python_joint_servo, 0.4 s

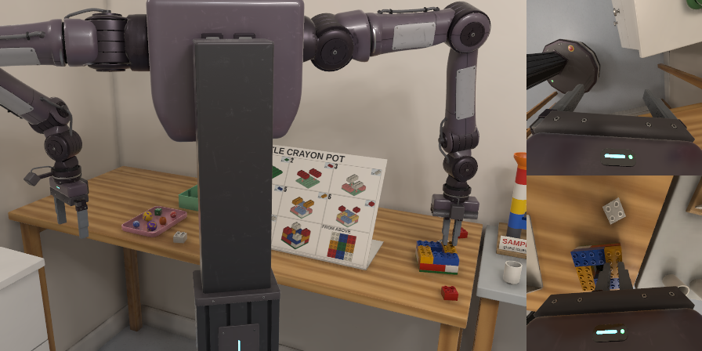R joints 18 100 -92 90 -16 10 -74, 136 -605 69, 0 1 -100, -32 -95 -1, 13. L joints 82 96 -125 127 -53 -23 -123, 232 366 134, 0 0 -100, 82 57 0, 110. Torso joints 867. Base. Camera -1033 104 663, 94 -16 -31, -17 -99 1
right.servo_j([0.310, 1.747, -1.607, 1.571, -0.275, 0.174, -1.295])
right.gripper.move(0.013)
left.servo_j([1.426, 1.682, -2.180, 2.211, -0.922, -0.409, -2.149])
left.gripper.move(0.110)
torso.move(0.867)
base.move(0.000, 0.000, 0.000)

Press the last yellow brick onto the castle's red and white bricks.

right.servo_j([0.307, 1.731, -1.609, 1.557, -0.270, 0.172, -1.293])
